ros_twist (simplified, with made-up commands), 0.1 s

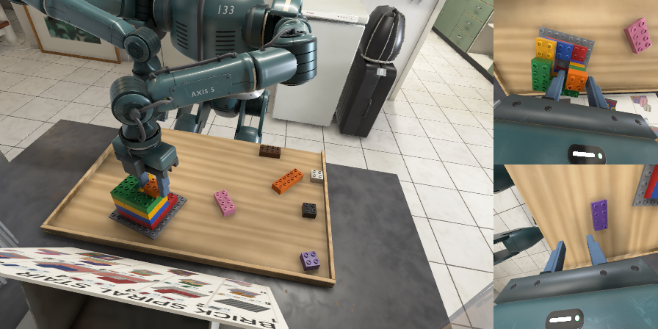R 326 -66 104, -1 0 -100, 100 3 -1, 41. L 544 44 107, -2 0 -100, 17 99 0, 41. Base. Camera 872 296 549, -71 -13 -69, -25 96 8

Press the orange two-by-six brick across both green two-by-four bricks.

right_twist: {linear: {x: 0.000, y: 0.000, z: 0.000}, angular: {x: 0.00, y: 0.00, z: 0.00}}
right_gripper: {position: 0.041}
left_twist: {linear: {x: 0.000, y: 0.001, z: 0.011}, angular: {x: 0.00, y: 0.00, z: 0.00}}
left_gripper: {position: 0.041}
cmd_vel: {linear: {x: 0.000, y: 0.000}, angular: {z: 0.00}}
